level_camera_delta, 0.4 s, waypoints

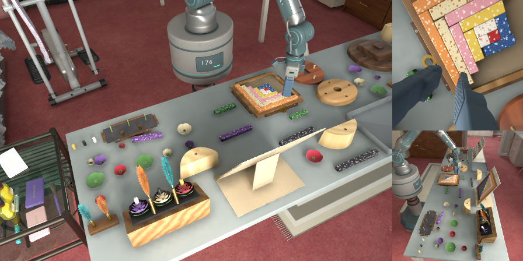R 342 789 963, 0 100 0, 29 0 96, 27. Base. Camera 860, -3 73 69, 100 5 0

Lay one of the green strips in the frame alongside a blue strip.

R523508450499445500500
